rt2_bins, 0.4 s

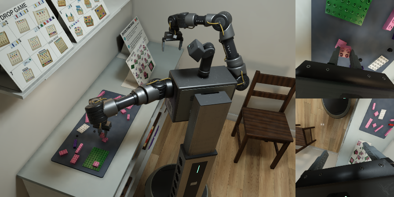R 453 61 1299, 0 0 -100, 0 100 0, 110. L 140 581 863, 0 0 -100, 46 89 0, 31. Base. Camera -1102 649 2266, 73 -21 -66, -22 -97 6

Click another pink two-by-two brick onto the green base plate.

0 128 128 128 128 128 128 0 57 143 128 127 128 120 255 128 128 128
